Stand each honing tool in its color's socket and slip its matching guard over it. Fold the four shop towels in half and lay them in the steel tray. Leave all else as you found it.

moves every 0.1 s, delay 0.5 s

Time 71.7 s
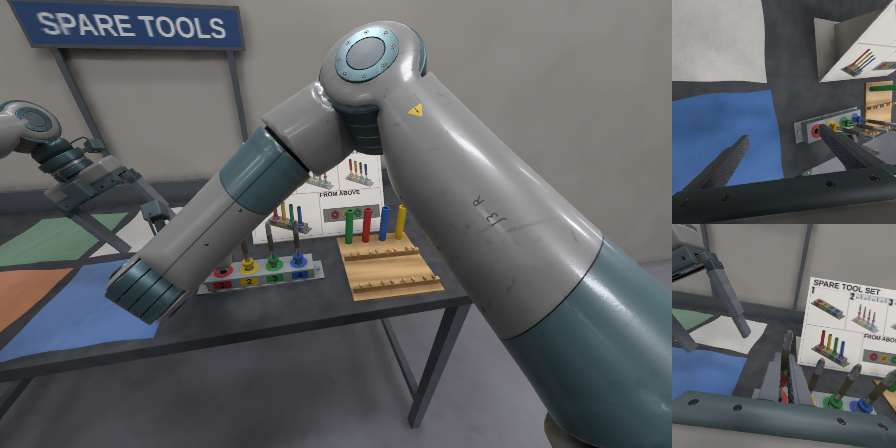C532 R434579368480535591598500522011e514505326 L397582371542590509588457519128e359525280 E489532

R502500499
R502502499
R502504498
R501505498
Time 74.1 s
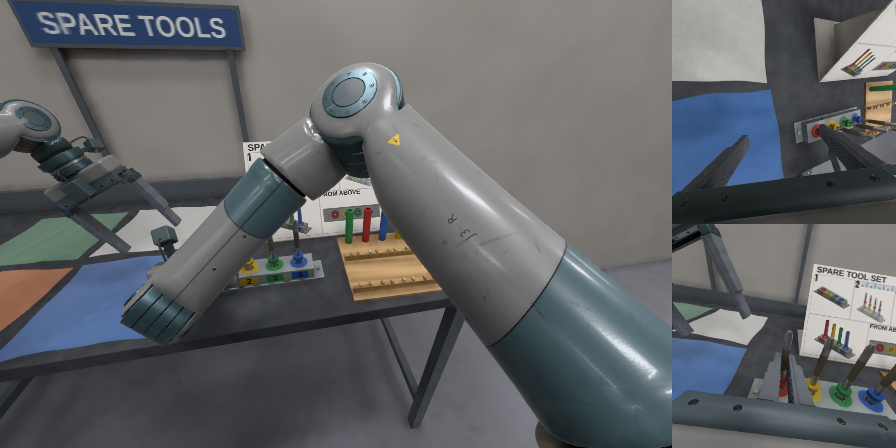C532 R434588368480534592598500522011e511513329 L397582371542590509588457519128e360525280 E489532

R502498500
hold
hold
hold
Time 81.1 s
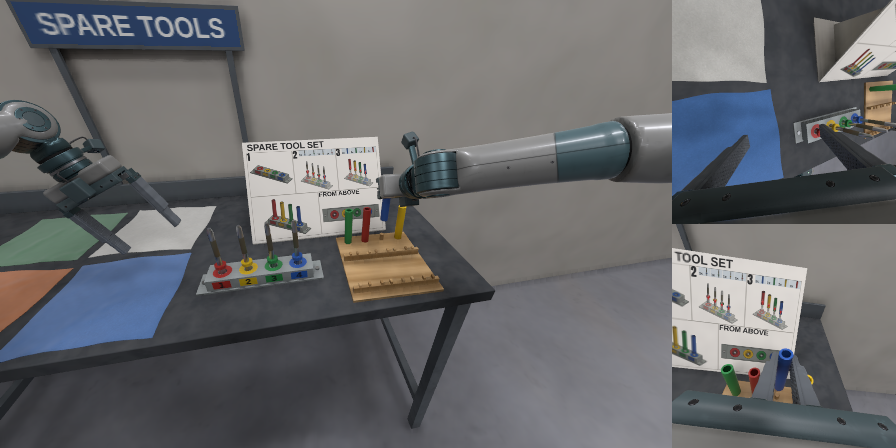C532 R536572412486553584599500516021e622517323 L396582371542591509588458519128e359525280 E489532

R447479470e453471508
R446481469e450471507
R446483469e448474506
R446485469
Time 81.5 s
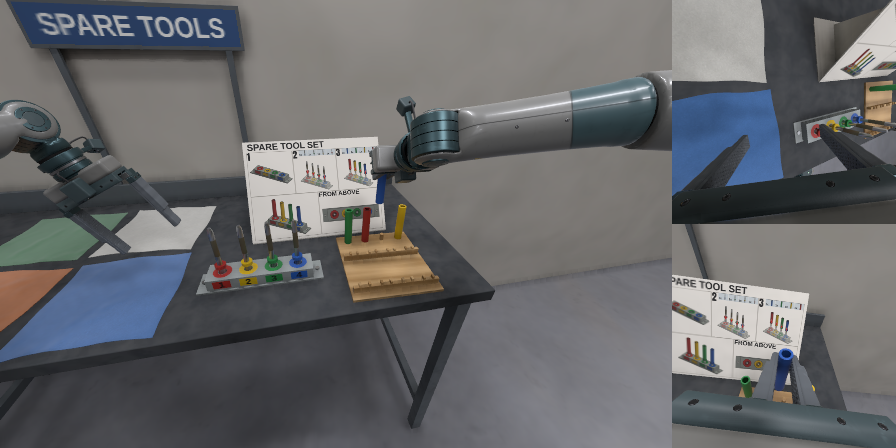C532 R529557407486553584599500516021e617507321 L396582371542591509588458519128e359525280 E489532

R447488470
R449493469
R451497470
R456501471e451488501
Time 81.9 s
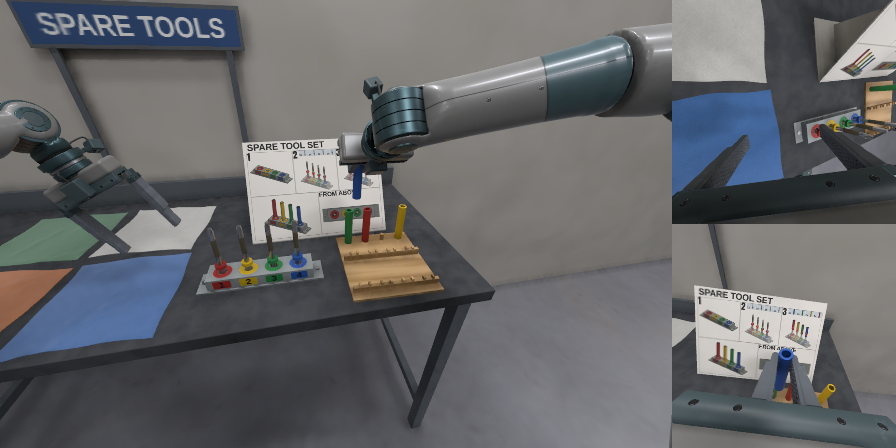C532 R512550398487553584599500516021e603497323 L396582371542591509588458519128e359525280 E489532

R462505475
R471508480
R480510486
R489511492
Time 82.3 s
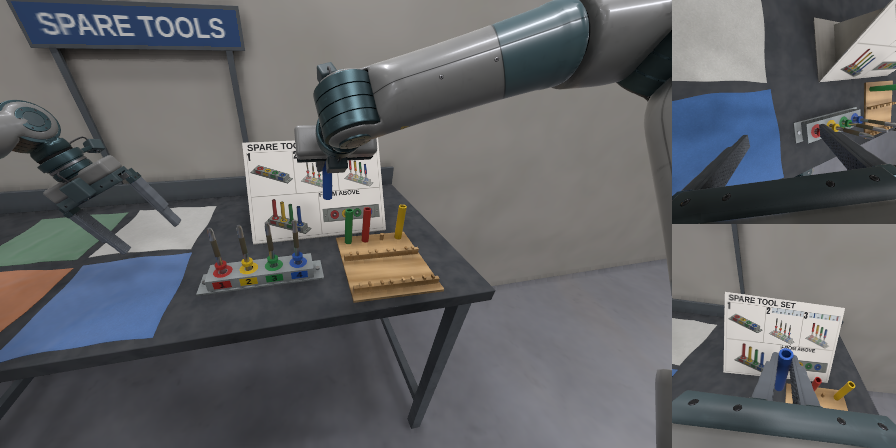C532 R495546388487553584599500516021e586489325 L396582371542591509588457519128e359525280 E489532

R496511496
R499509498
R501506498
R501503498
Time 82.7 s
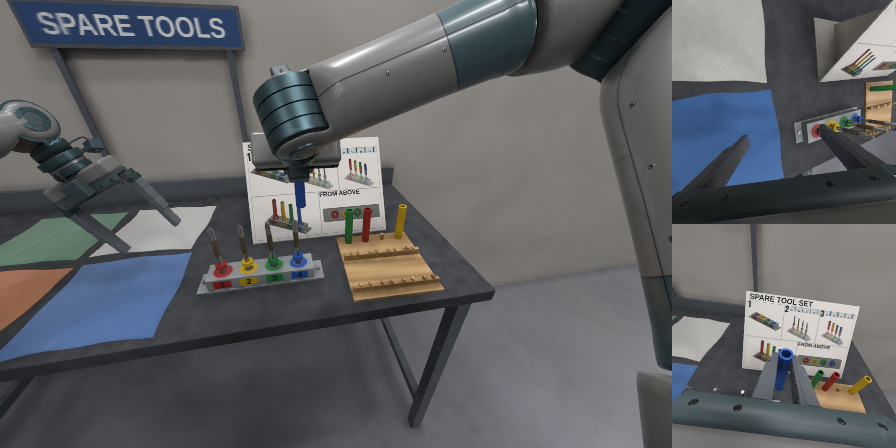C532 R481547380487553584599500516021e571486325 L396582371542590509588457519128e359525280 E489532

hold
R501500499
hold
hold
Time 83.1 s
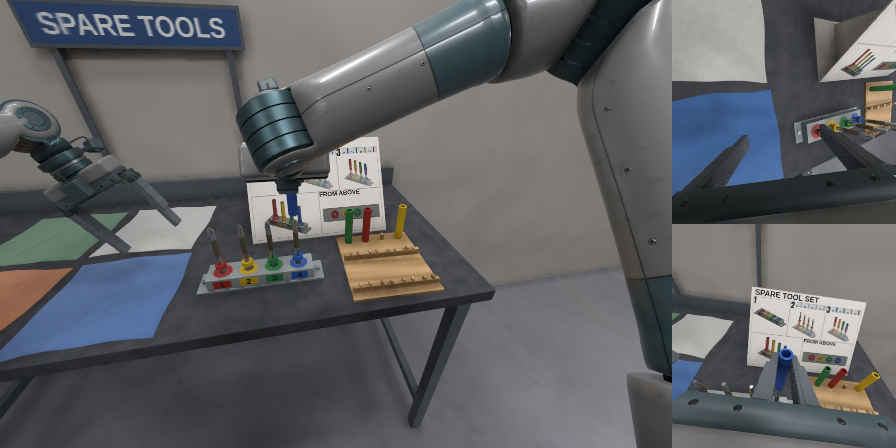C532 R478551378486553584599500516021e567487326 L397582371542591509588457519128e359525280 E489532

R501500499
R502503499
R502505499
R502506499
R502506499
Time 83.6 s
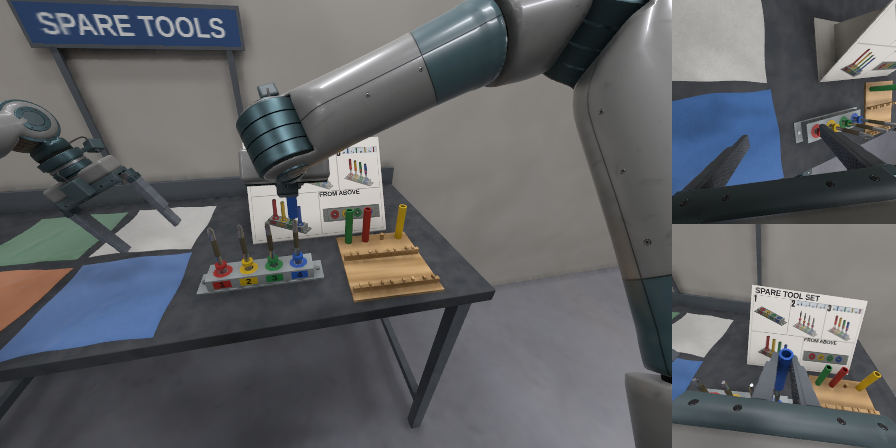C532 R478552378486553584599500516021e567487326 L397582371542590509588457519128e359525280 E489532

R501506499
R501507499
R501507499
R502507499
R502506499
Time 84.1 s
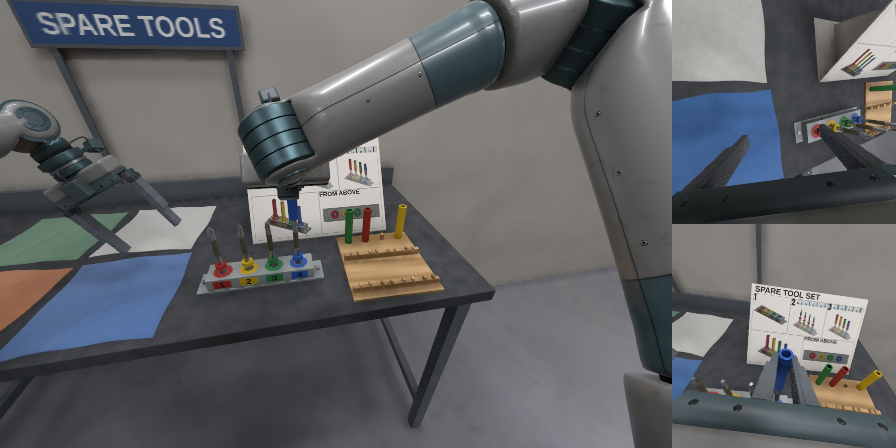C532 R478553378486553584599500516021e567488327 L396582371542590509588457519128e359525280 E489532

R502506499
R501506499
R501507499
R501507499
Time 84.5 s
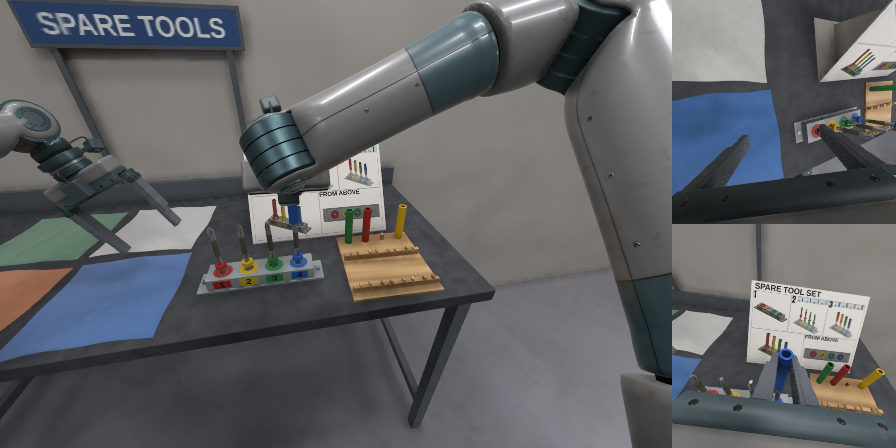C532 R478556378486553584599500516021e566489328 L396582371542590509588457519128e359525280 E489532

R502507499
R502506499
R501506499
R501506499
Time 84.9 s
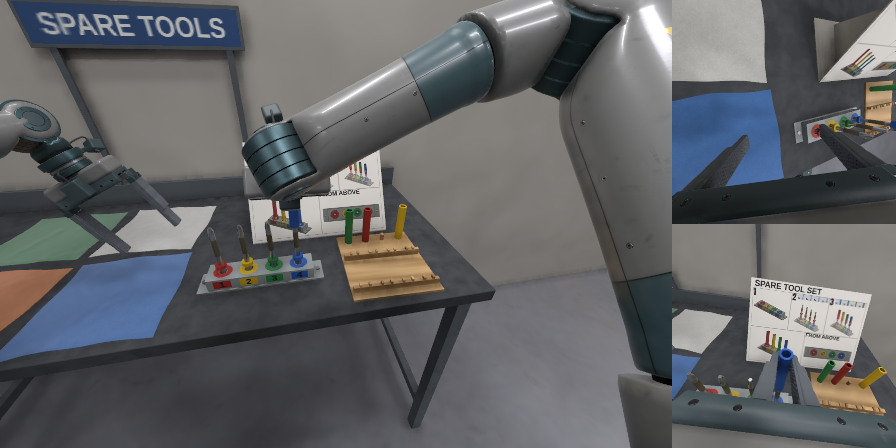C532 R478558378486553584599500516021e566490329 L397582371542590509588457519128e359525280 E489532

R501506499
R501506499
R501507499
R501507499e496503503
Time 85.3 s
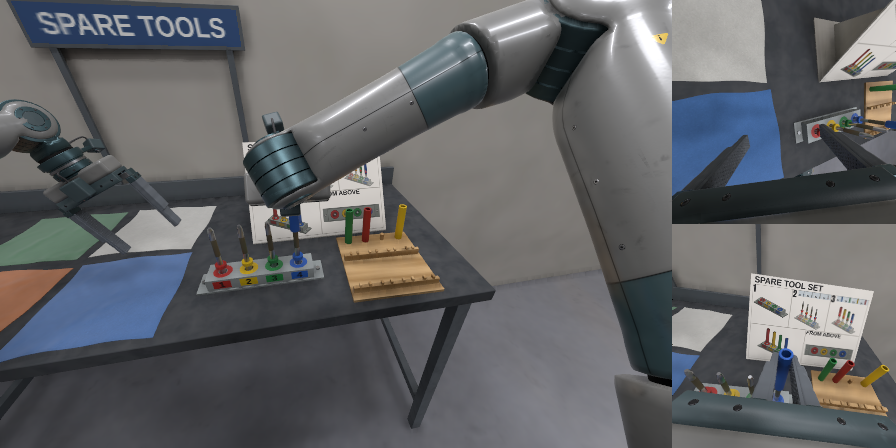C532 R478561378486553584599500516021e565491330 L397582371542590509588457519128e359525280 E489532

R501507500
R501506499
R502507499
R502507499
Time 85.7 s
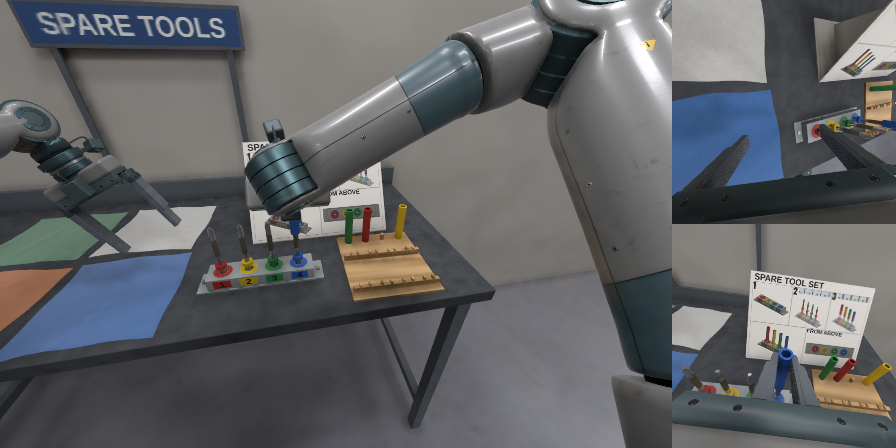C532 R478563378486553584599500516021e564493331 L397582371542590509588457519128e359525280 E489532

R502506499
R501506499
R501506499
R501507499
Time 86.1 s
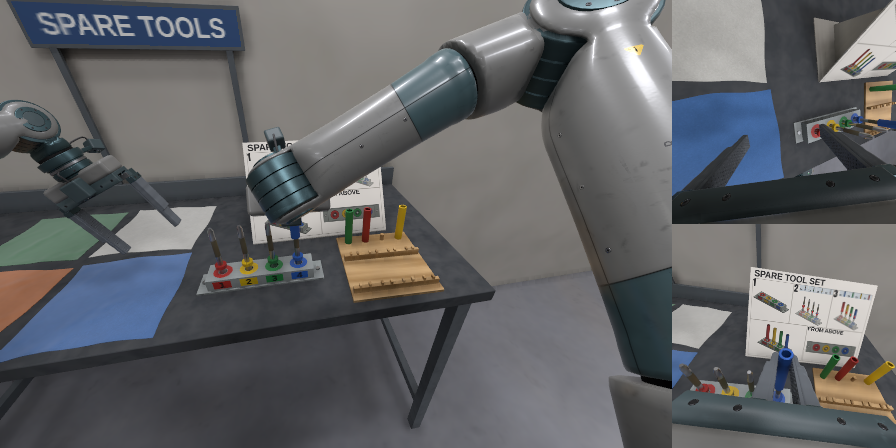C532 R478566378486553584599500516021e563493332 L397582371542590509588457519128e359525280 E489532

R501507499
R501507499
R501506499
R501506499
